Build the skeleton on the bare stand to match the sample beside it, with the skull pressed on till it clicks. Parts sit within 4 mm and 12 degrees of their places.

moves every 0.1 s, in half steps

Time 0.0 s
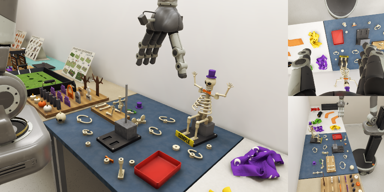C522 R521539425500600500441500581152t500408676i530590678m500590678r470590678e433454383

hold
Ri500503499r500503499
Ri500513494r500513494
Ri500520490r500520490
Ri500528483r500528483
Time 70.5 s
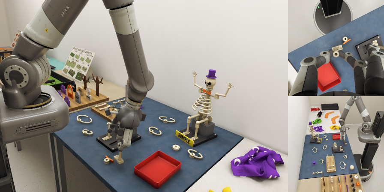C522 R486627438475597497472495596012t500481675i530600674m500516677r470599674e468469423

R488494548499442502500i500499500r500496501
R488496548500442500500
R488498548500444500500
R488496548500442500500i500498501
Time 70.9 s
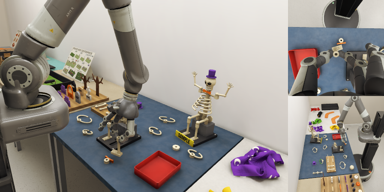C522 R483626450479597485429495570012t500481675i530598675m500516677r470594676e467470431

R488496548500442500500
R486496547498442499500
R486496547500442500500
R488496548500442500500
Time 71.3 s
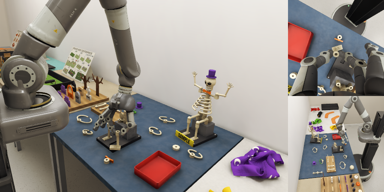C522 R481625459487596477407496536012t500481675i530596676m500516677r470594676e464470439

R489496546500442500500
R486496547500442500500
R486496547500442500500
R486498547500444500500
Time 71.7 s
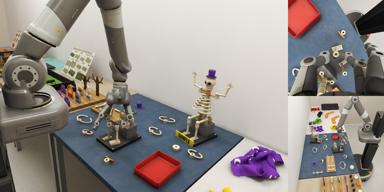C522 R478624471499596474401495485012t500481675i530596676m500516677r470594676e462470446

R486502551500446500500
R485508553501450498500
R490522535501468498500
R497532514500488500500
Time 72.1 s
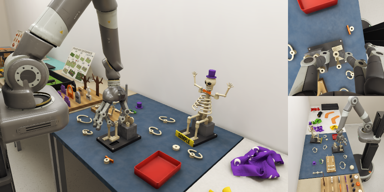C522 R476626481509596475412496452012t500481675i530596676m500516677r470594676e461473453

R501524503
hold
hold
hold
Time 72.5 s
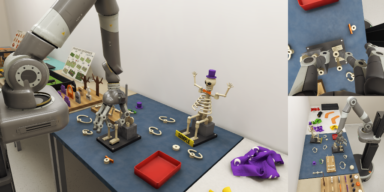C522 R476629482509596475413496451012t500481675i530596676m500516677r470594676e462475455

hold
R500502500501500503500
R500506500501502503500
R500510500501502503500
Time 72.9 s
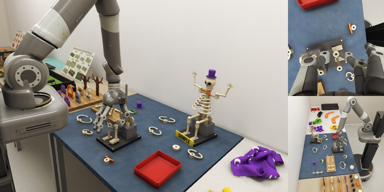C522 R476630482508597475413495452012t500481675i530596676m500516677r470594676e463475455

R500510500
R500508500
R500508500
R500510500
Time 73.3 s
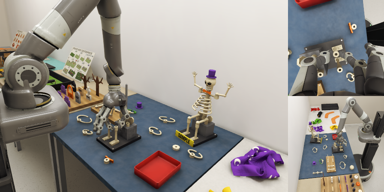C522 R476632482507597475413494452012t500481675i530596676m500516677r470594676e465477456

R500510500
R500506500
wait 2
Rt500507498m500489496
Rt500501500m500499500
Rt500498500m500501500
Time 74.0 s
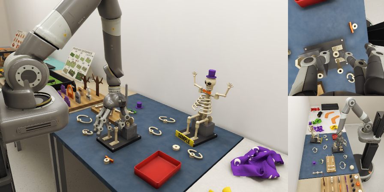C522 R476633482507597476413494452014t500480675i530596676m500517678r470594676e465477457

Rt500497500m500502500
Rt500496500m500503500
Rt500495500i500508496m500506500r500509496
Rt500495500i500517490m500506500r500519490
Ri500521487r500518490
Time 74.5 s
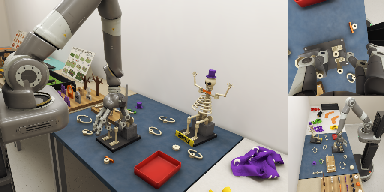C522 R476634482507597475413494452023t500476676i530600674m500522678r470599674e465477457

Ri500519487r500516490
Ri500513490r500512491
Ri500507494r500510492
Rr500507494
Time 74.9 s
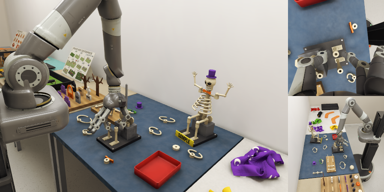C522 R476634482507597476413494452028t500473676i530622660m500525678r470620660e465477457

R500486500i500503497
R500460500i500504496
R499430497
R499404497500502500500
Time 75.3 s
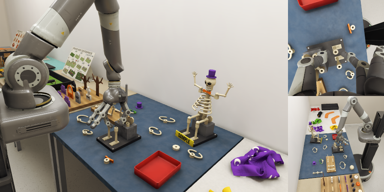C522 R476625482507597476413494452028t500473676i530622660m500525678r470624657e461472451

R499388502502508501500i500505496
R498380504504520502500
R491380513505532503500i500503497
R479386530507538504500
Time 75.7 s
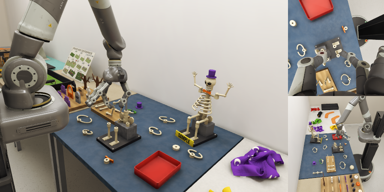C522 R475599483504598478407496465029t500473676i530625656m500525678r470624657e444459437

R464410554510540503500i500499500
R448446579508542502500
R438484594508542502500
R435518599509542500500i500501500
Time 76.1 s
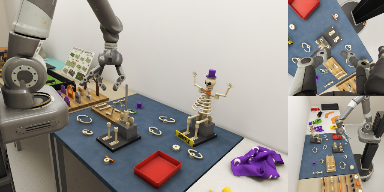C522 R464586499498599485400497495029t500473676i530624657m500525678r470624657e438457436

R438538598510542499500i500500501
R443546601513542498500i500500501
R450552602513542498500
R459556603511540497500
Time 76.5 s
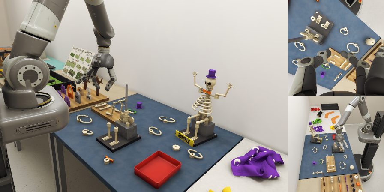C522 R452595521496600493404498528029t500473676i530624658m500525678r470624657e444463451

R465560604511540497500i500501499
R471564605510542494500
R481568603511540492500
R485570603510538494500
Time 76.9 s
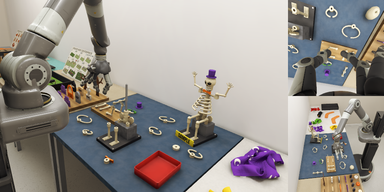C522 R446609545500600499417500556029t500473676i530623658m500525678r470624657e446475471

R491572602508532493500
R492576600507522495500
R493576589506512497500
R496574571
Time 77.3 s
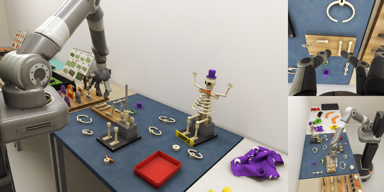C522 R444623564503600502428500570029t500473676i530623658m500525678r470624657e444492490

R498568546503500499500
R499556522
R500538504
R501516498
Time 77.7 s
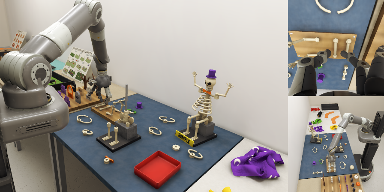C522 R444637573503600502429501570029t500473676i530623658m500525678r470624657e444502497

hold
hold
hold
R503516499t500501500i500501499m500498500
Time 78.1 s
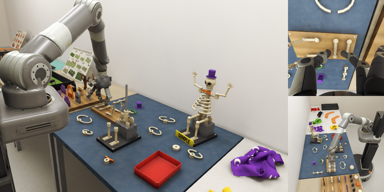C522 R444638573503600503429500570029t500473676i530623658m500525678r470624657e444502497

R504532500t500506498i500499501m500491497r500497503
R504538502t500502500i500501499m500497500r500501500
R500536500t500507498i500499501m500490497r500496504
R498528499t500500501i500502498m500500501r500500499
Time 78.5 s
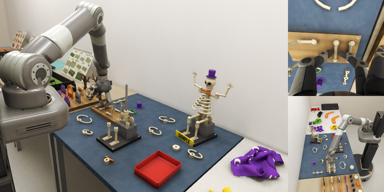C522 R445644573503600503429500570021t500476675i530623659m500520677r470624657e444507499

R500518500t500499501m500504501r500501499
Rm500506502
R501502498i500503497r500505496
hold
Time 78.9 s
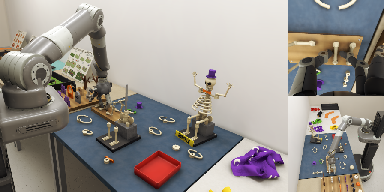C522 R445647573503600503429500570022t500476675i530622659m500521677r470622659e444509500

Rr500502498
Rt500503501i500503497m500497501
Rm500496500
Rt500504500m500495500
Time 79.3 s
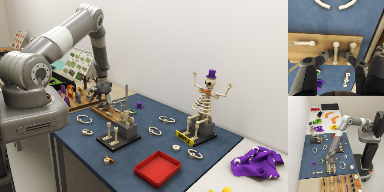C522 R445647573503600503429500570019t500478676i530622660m500520678r470625657e444509500

Rt500505500i500503497m500495500
Rt500506500m500495500
Rm500495500
Rt500505500m500495500
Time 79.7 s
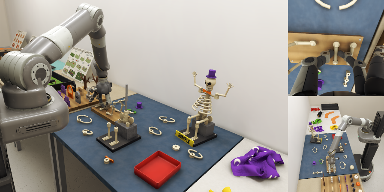C522 R445647572504600503429500570009t500482676i530621660m500515678r470625657e444509500

Rt500506500m500499500
Rt500502499m500496499
Rt500506497i500502499m500490495r500496504
Rt500510495i500497502m500483492r500493506
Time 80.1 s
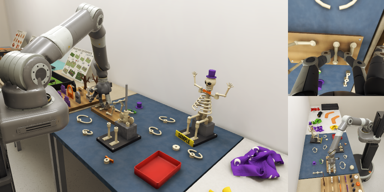C522 R445647573504600503429500570007t500483676i530621660m500514678r470624657e444509500

Rt500512495i500493505m500482492r500493506
Ri500492506r500492506
R497496501i500492506r500492506
R498488499i500492505r500492506
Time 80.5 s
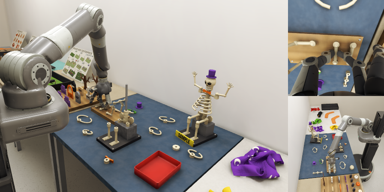C522 R445647573503600503429500570005t500484676i530613666m500512678r470615665e444509500

R500482500i500492505r500492505
R501478498i500492505r500492505
R501470489i500492505r500492505
R502462476i500492504r500492504
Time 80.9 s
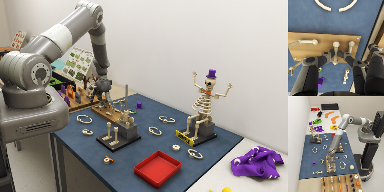C522 R445642572503600503429500570005t500484676i530603672m500513678r470605671e444505498

R503454447
R505452419i500496502r500496502
R505450405i500496502r500495502
R508452400499502502500
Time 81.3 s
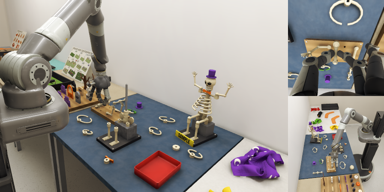C522 R446632556504600504429500570005t500484676i530597676m500512678r470598675e445489487

R514456398
R524460397497502501500
R533466397
R539472398497502501500
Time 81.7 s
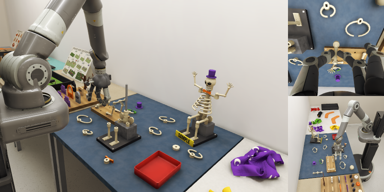C522 R450623533503600504430499571005t500484676i530595676m500512678r470595676e446475471

R547478400
R553484401498502499500
R558488404
R557490410497502501500
